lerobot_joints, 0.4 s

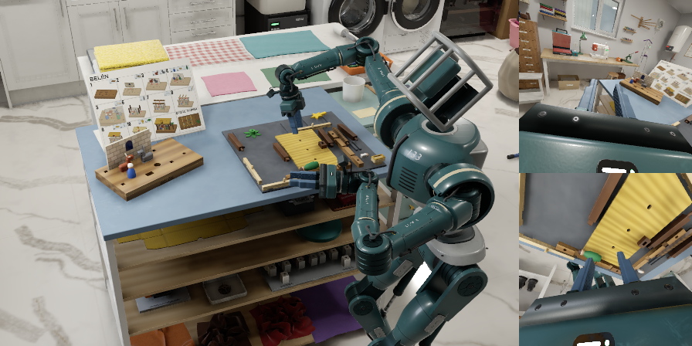R joints -8 114 -1 99 -60 90 38, 336 -468 151, -22 11 -97, -52 -85 2, 41. L joints 83 28 -92 137 -8 -94 -92, 454 13 258, 97 -26 0, -26 -97 -1, 30. Torso joints 393. Base. Camera 785 1409 1225, -14 -82 -55, -99 16 0
{"right_j1.pos": -8.2, "right_j2.pos": 113.9, "right_j3.pos": -0.9, "right_j4.pos": 98.7, "right_j5.pos": -59.6, "right_j6.pos": 89.6, "right_j7.pos": 38.3, "right_grip.pos": 38, "left_j1.pos": 83.2, "left_j2.pos": 28.0, "left_j3.pos": -91.7, "left_j4.pos": 136.7, "left_j5.pos": -7.9, "left_j6.pos": -93.8, "left_j7.pos": -91.8, "left_grip.pos": 28, "t1.pos": 393.0, "forward.pos": 0.0, "left.pos": 0.0, "turn_left.pos": 0.0}

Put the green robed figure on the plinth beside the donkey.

{"right_j1.pos": -29.1, "right_j2.pos": 121.6, "right_j3.pos": 12.6, "right_j4.pos": 102.7, "right_j5.pos": -54.1, "right_j6.pos": 92.3, "right_j7.pos": 24.1, "right_grip.pos": 38, "left_j1.pos": 83.2, "left_j2.pos": 28.1, "left_j3.pos": -91.7, "left_j4.pos": 136.7, "left_j5.pos": -7.9, "left_j6.pos": -93.7, "left_j7.pos": -91.7, "left_grip.pos": 28, "t1.pos": 393.0, "forward.pos": 0.1, "left.pos": 0.0, "turn_left.pos": 0.0}
